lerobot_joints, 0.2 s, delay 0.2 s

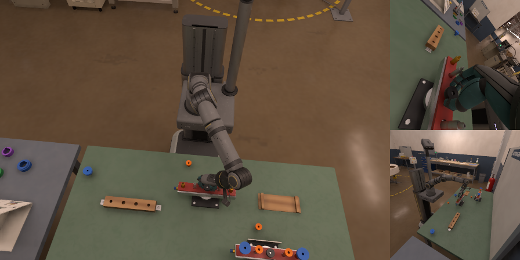R joints -4 52 31 59 133 -105 -37, 526 80 115, 0 0 -100, -37 -93 0, 26, tips 10 19 104, 18 58 106, 3 58 105. Torso joints 536. Base. Camera 900 58 1109, -54 -5 -84, -11 99 1
{"j1.pos": -4.2, "j2.pos": 52.2, "j3.pos": 31.0, "j4.pos": 58.8, "j5.pos": 133.0, "j6.pos": -104.6, "j7.pos": -36.9, "grip.pos": 32, "thumb_x.pos": 10.2, "thumb_y.pos": 19.2, "thumb_z.pos": 104.4, "index_x.pos": 17.9, "index_y.pos": 57.6, "index_z.pos": 105.6, "middle_x.pos": 3.2, "middle_y.pos": 58.1, "middle_z.pos": 104.9, "t1.pos": 535.7, "forward.pos": 0.0, "left.pos": 0.0, "turn_left.pos": 0.0}

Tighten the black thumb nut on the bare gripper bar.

{"j1.pos": 9.2, "j2.pos": 31.4, "j3.pos": 39.5, "j4.pos": 95.6, "j5.pos": 117.9, "j6.pos": -68.9, "j7.pos": -69.0, "grip.pos": 38, "thumb_x.pos": 11.2, "thumb_y.pos": 16.2, "thumb_z.pos": 104.4, "index_x.pos": 17.9, "index_y.pos": 59.6, "index_z.pos": 105.6, "middle_x.pos": 3.2, "middle_y.pos": 60.1, "middle_z.pos": 104.9, "t1.pos": 535.7, "forward.pos": 0.1, "left.pos": 0.1, "turn_left.pos": 0.0}
